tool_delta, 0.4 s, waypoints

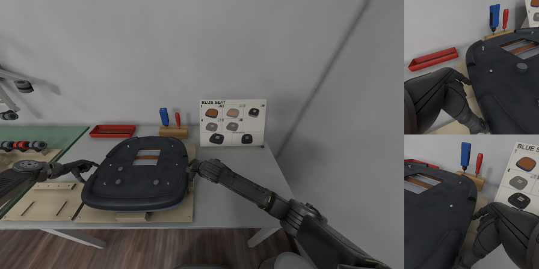R -60 570 361, -49 87 -4, -2 3 100, 54, tips 10 -8 102, 13 82 105, 6 36 62, -8 34 55, -17 33 50. L -522 567 353, 49 87 -3, -1 -3 -100, 56, tips 10 9 103, 13 -83 105, 5 -37 63, -9 -34 56, -18 -33 50. Base. Head 0 42. Camera 1444, 0 67 74, 100 0 0

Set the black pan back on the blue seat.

R491499498501501499476t503519502i500488500m500500500r500500500l500500500 L490499499498501502494t507498501i508508502m500500500l500500500 B500500500
